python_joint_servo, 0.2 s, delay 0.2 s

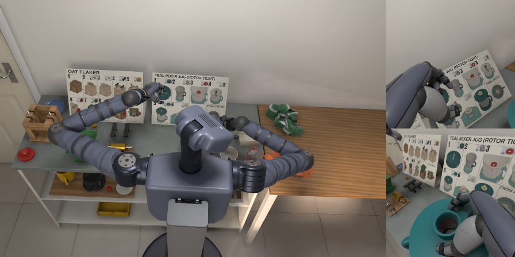R joints 52 55 -65 119 77 -40 48, 451 -55 195, -27 63 -72, 92 39 -1, 73, tips 15 4 124, 24 89 125, 6 94 125, -10 41 62, -22 39 56. L joints 85 67 -78 125 -122 41 -116, 533 142 343, 25 -48 -84, -91 20 -38, 20, tips 15 -22 124, 15 -72 125, 6 -43 74, -10 -40 66, -21 -39 60. Torso joints 793. Base. Camera -547 14 1460, 63 -1 -78, 4 -100 5
right.servo_j([0.905, 0.958, -1.134, 2.082, 1.336, -0.696, 0.837])
right.gripper.move(0.073)
right.move_thumb(0.015, 0.004, 0.124)
right.move_index(0.024, 0.089, 0.125)
right.move_middle(0.006, 0.094, 0.125)
right.move_ring(-0.010, 0.041, 0.062)
right.move_little(-0.022, 0.039, 0.056)
left.servo_j([1.481, 1.161, -1.363, 2.187, -2.130, 0.722, -2.020])
left.gripper.move(0.020)
left.move_thumb(0.015, -0.022, 0.124)
left.move_index(0.015, -0.072, 0.125)
left.move_middle(0.006, -0.043, 0.074)
left.move_ring(-0.010, -0.040, 0.066)
left.move_little(-0.021, -0.039, 0.060)
torso.move(0.793)
base.move(0.000, 0.000, 0.000)

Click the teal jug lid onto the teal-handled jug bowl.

right.servo_j([0.947, 0.966, -1.107, 2.105, 1.369, -0.743, 0.862])
right.gripper.move(0.069)
right.move_thumb(0.015, 0.007, 0.124)
right.move_index(0.024, 0.087, 0.125)
right.move_middle(0.006, 0.093, 0.125)
right.move_ring(-0.010, 0.041, 0.066)
right.move_little(-0.021, 0.039, 0.059)
left.servo_j([1.481, 1.162, -1.363, 2.188, -2.130, 0.722, -2.019])
left.move_middle(0.006, -0.044, 0.074)
left.move_little(-0.022, -0.039, 0.060)
